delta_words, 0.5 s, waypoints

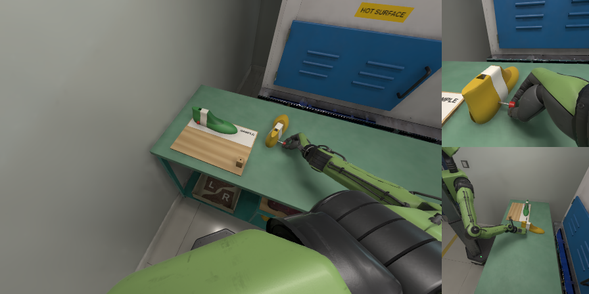R 312 629 448, -45 80 39, 52 -12 85, 4, tips 15 31 124, 16 57 126, 7 44 66, -10 42 59. Base. Camera 657, 0 83 56, 100 0 0

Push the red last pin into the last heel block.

R left 5 down 1 away 3 tipaway 0 close 4t501506499i500494498m500500500r500499500 B500500500
